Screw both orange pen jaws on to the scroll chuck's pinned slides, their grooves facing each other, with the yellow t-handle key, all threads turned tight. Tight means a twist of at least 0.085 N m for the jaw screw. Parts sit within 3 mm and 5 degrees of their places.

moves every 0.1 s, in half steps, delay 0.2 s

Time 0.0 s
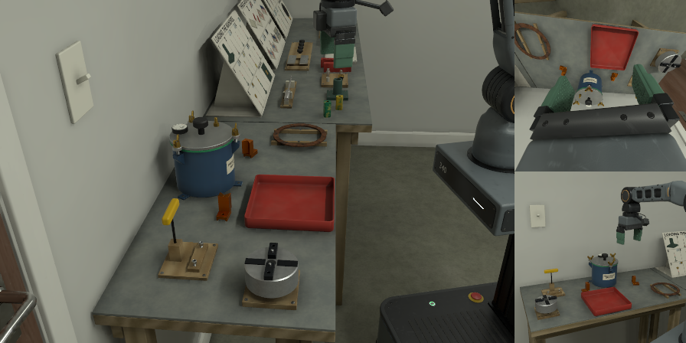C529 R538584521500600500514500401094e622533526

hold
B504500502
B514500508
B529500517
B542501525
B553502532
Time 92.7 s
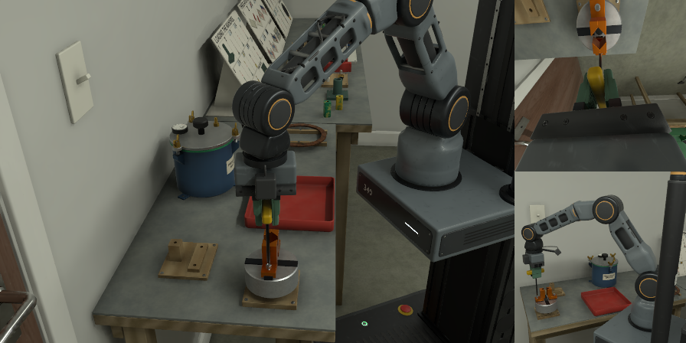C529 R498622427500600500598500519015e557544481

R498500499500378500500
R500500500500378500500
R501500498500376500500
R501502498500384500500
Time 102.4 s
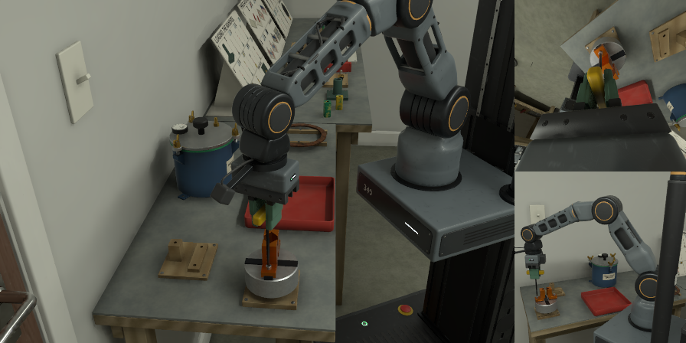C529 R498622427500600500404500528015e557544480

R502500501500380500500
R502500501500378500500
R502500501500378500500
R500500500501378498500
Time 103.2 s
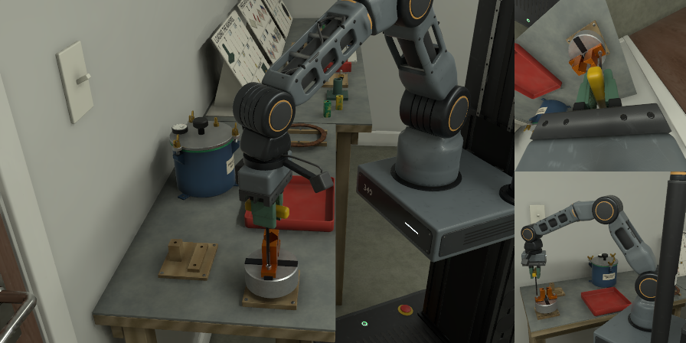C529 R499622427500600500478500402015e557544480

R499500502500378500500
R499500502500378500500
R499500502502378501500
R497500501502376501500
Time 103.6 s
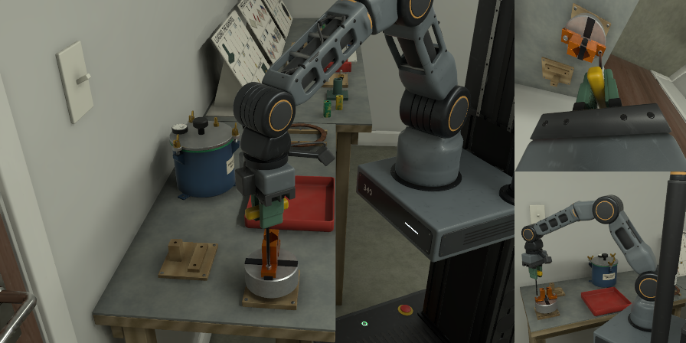C529 R499622427500600500561500421015e557544481

R500500500500376500500
R500498500501376498500
R498500499500378500500
R498500499500378500500
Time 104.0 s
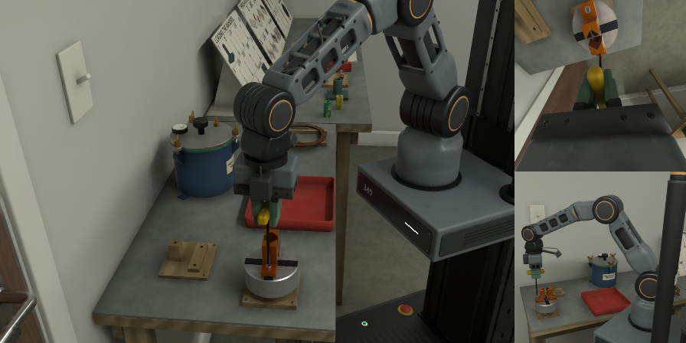C529 R498622427500600500600500498015e557544481

R497500501500378500500
R498498499500376500500
R498500499500378500500
R501500498500378500500
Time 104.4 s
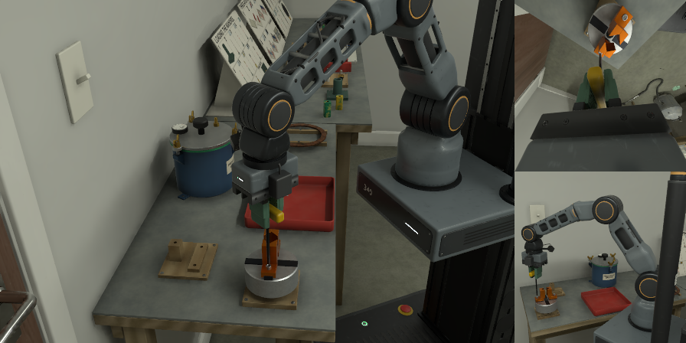C529 R498622427500600500565500576015e557544480

R500502500500386500500
R500506500500426500500
R500508500500472500500
R500506500
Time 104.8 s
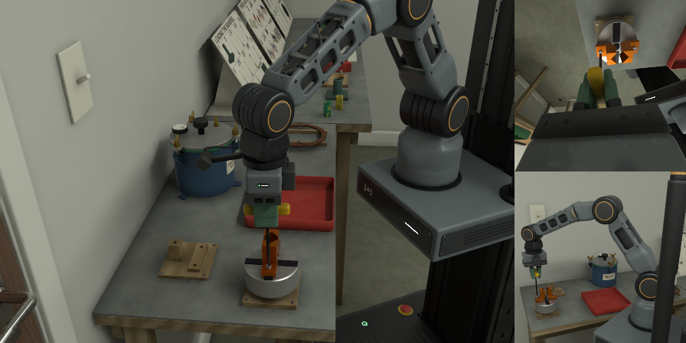C529 R498623427500600500497500600015e557544480

R500504500500498500500
hold
hold
hold
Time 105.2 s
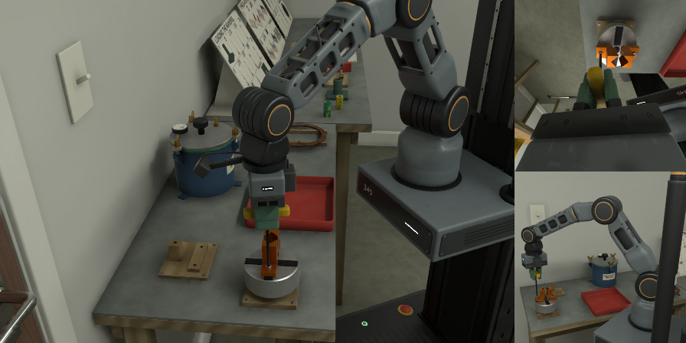C529 R498624427500600500494500600015e556545480

R500500500500546500500
R500500500500592500500
R502500501500614500500
R502500501500614500500
R502500501500614500500
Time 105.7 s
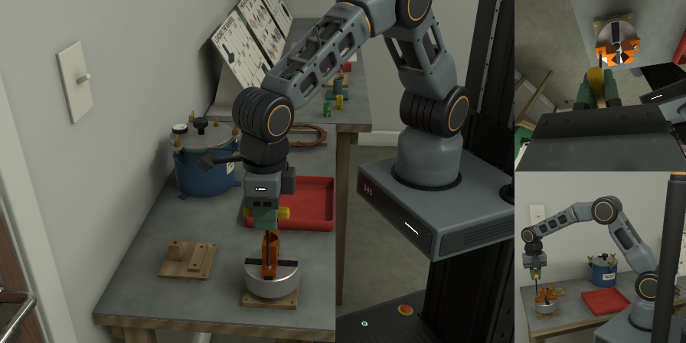C529 R498624427500600500535500594015e556545480

R502500501500614500500
R502500501500614500500
R502500501498614499500
R502500501498614499500
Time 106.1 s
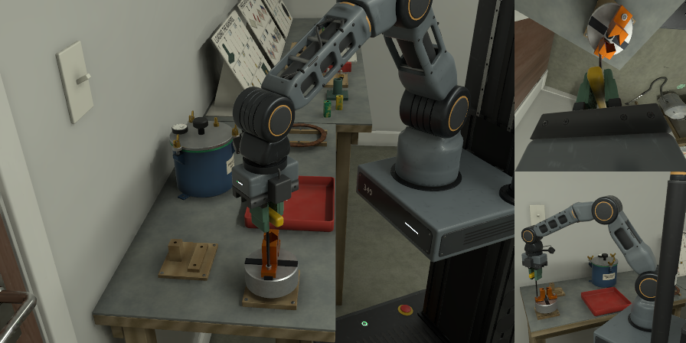C529 R498624427500600500592500538015e557545480

R502500501498614499500
R503500499500614500500
R501500498501614498500
R501500498499614497500
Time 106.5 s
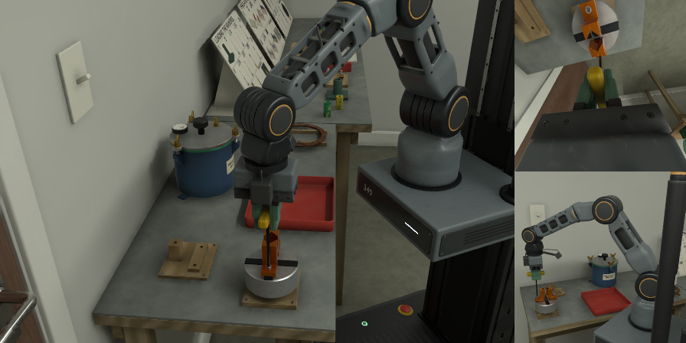C529 R498624427500600500591500458015e557544480

R500500500498614499500
R503500499499614502500
R501500498500614500500
R501500498500614500500
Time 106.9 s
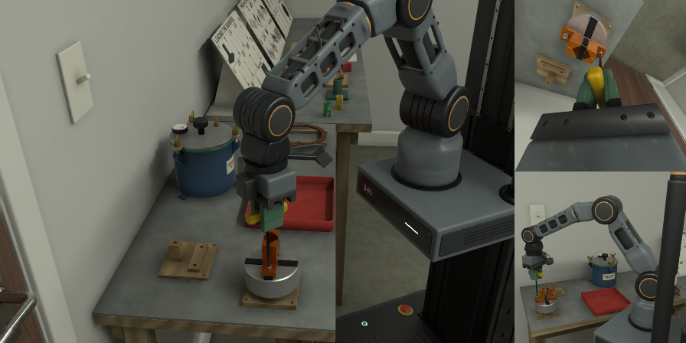C529 R499624427500600500532500405015e557544480

R500500500498616499500
R500500500500616500500
R498500499500614500500
R498500499500614500500
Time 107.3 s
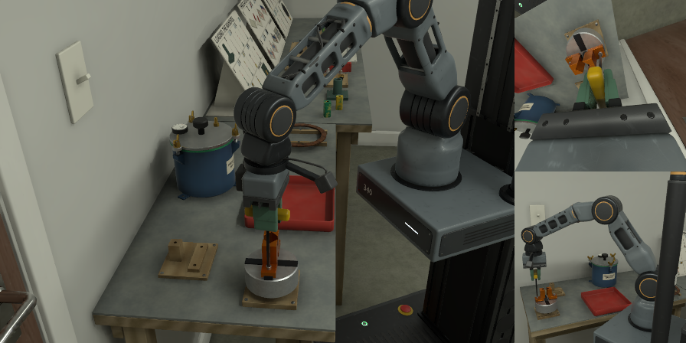C529 R499624427500600500443500418015e557544480

R500500500500616500500
R500500500499614502500
R500500500500614500500
R498500499500614500500
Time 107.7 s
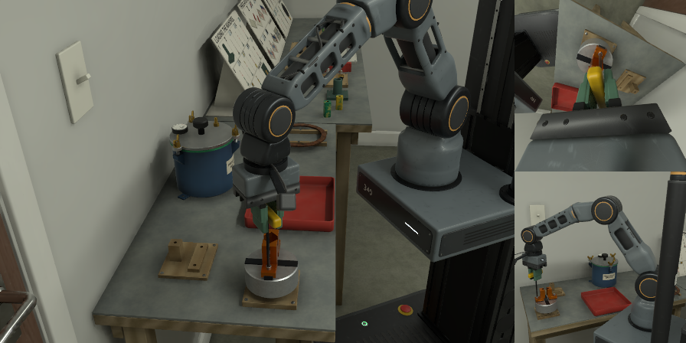C529 R498624427500600500403500476015e557545480

R498498499500606500500
R500492500500564500500
R500486500500510500500
R502486501500448500500
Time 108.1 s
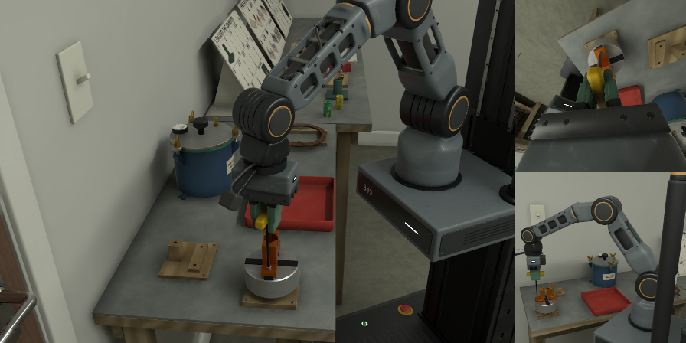C529 R498624427500600500413500550015e556545480

R502496501500404500500
R502500501500382500500
R500500500500378500500
R500500500500378500500
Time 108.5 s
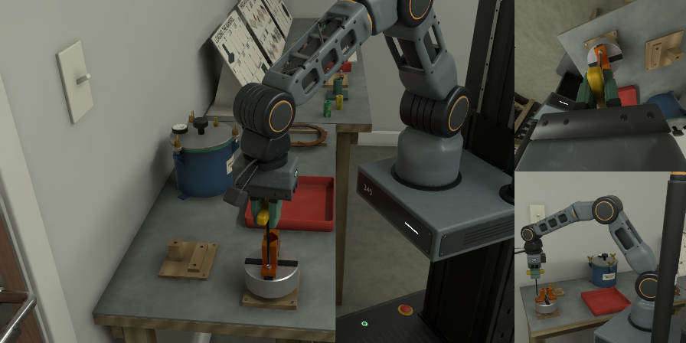C529 R498623427500600500400500509015e557544480

R502500501501378498500
R502500501501378498500
R502500501500378500500
R499500502500378500500
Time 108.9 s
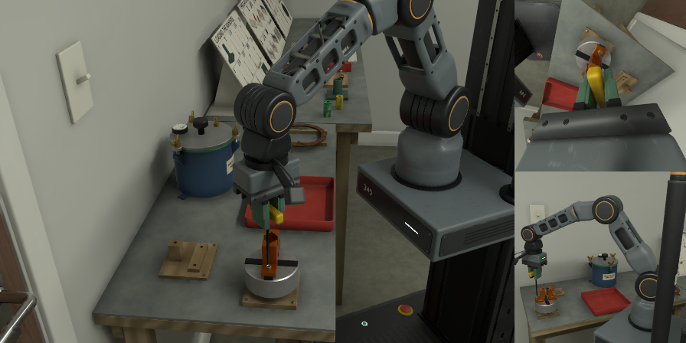C529 R499622427500600500430500429015e557544480

R499500502500376500500
R499500502501376498500
R499500502501376498500
R499498502500378500500
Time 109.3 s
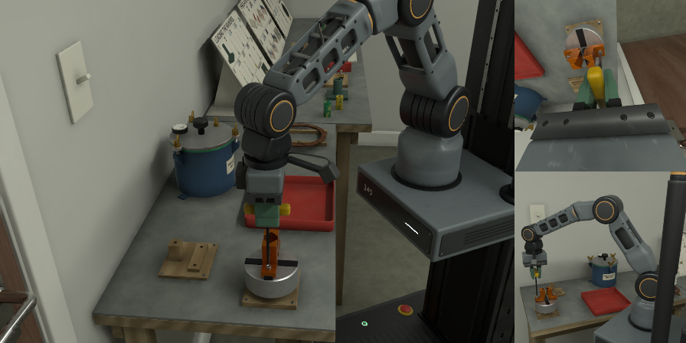C529 R499623427500600500521500402015e557544480

R499500502500378500500
R499500502500378500500
R499500502500378500500
R498498499500376500500
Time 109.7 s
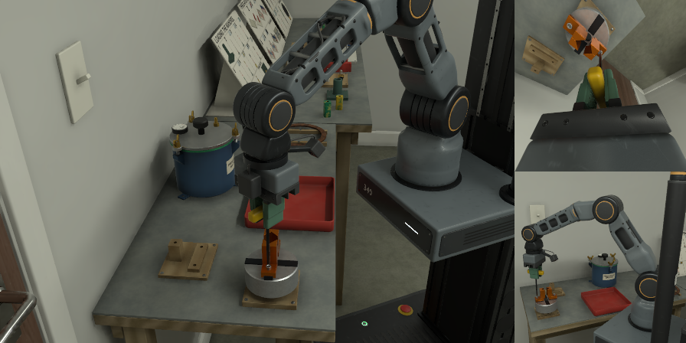C529 R499623427500600500583500444015e557544480

R498498499500376500500
R498500499502378501500
R500500500500378500500
R500500500500378500500
